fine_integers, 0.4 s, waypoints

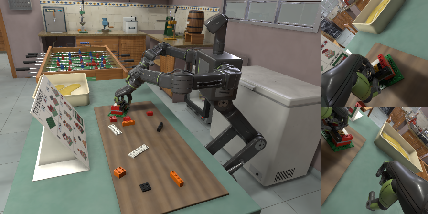R 488 -175 88, 1 -1 -100, 99 10 0, 27, tips 16 18 106, 17 76 108, 6 43 74, -10 40 66, -21 39 60. L 577 49 48, 2 -1 -100, -97 25 -2, 5, tips 17 -32 107, 19 -58 109, 6 -45 63, -10 -43 56, -22 -42 51. Base. Camera 605 1222 581, -19 -89 -42, -98 19 4
48769,-17475,8807,20971,23243,-75,2722,1625,1772,10647,1672,7646,10764,606,4343,7400,-994,4026,6582,-2114,3896,5982,57736,4896,4805,-19132,24781,-242,462,1732,-3197,10690,1867,-5835,10857,629,-4482,6270,-973,-4291,5573,-2176,-4165,5057,0,0,0

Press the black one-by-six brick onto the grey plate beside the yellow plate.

48759,-17478,8807,20970,23239,-86,2719,1613,1720,10594,1669,7648,10769,581,4351,7373,-999,4037,6595,-2085,3887,5974,57402,5833,6839,-19280,24693,-153,1821,1736,-2450,10591,1796,-6876,10747,629,-4382,6870,-973,-4190,5973,-2176,-4065,5357,-12,19,4
